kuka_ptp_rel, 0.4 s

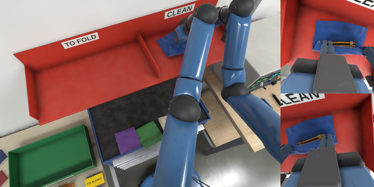R joints 13 54 89 8 -111 -9, 722 -333 408, 54 2 -84, 3 -100 0, 5. L joints -38 76 39 -18 -94 37, 709 -185 407, 47 3 -88, 6 -100 0, 4. Torso joints 844. Base. Camera 244 177 991, 42 -15 -90, -38 -93 -2

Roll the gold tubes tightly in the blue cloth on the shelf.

R: PTP_REL {A1 -0.17, A2 0.43, A3 -1.29, A4 -0.27, A5 0.52, A6 -0.12}
R: GRIP(4.5)
L: PTP_REL {A1 0.26, A2 0.94, A3 -2.25, A4 0.13, A5 1.30, A6 0.18}
